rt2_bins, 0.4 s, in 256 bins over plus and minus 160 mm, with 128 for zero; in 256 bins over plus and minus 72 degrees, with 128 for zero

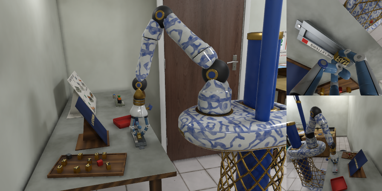R 379 -181 42, 10 3 -99, -12 99 2, 28, tips 0 28 103, 18 11 147, -14 8 146. Base. Camera 536 836 523, -18 -95 -27, -98 20 -5

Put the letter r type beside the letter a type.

0 130 128 126 128 136 128 232 128 128 128 128 128 128 128 128 128 128 128 128
